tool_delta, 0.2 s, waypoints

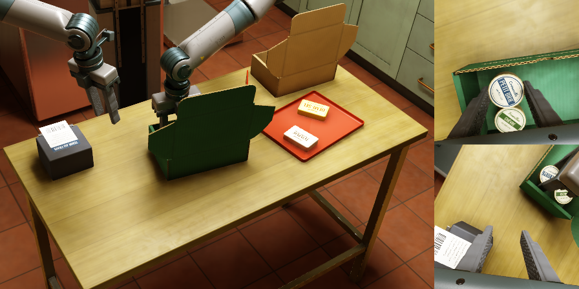R -233 979 1222, 16 98 7, 79 -9 -60, 50. L -51 1104 1272, 1 100 0, 92 -1 40, 59. Base. Camera 1148, 4 66 75, 100 -6 0

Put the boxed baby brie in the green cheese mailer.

R500500500 L500500518500500500497 B500500500
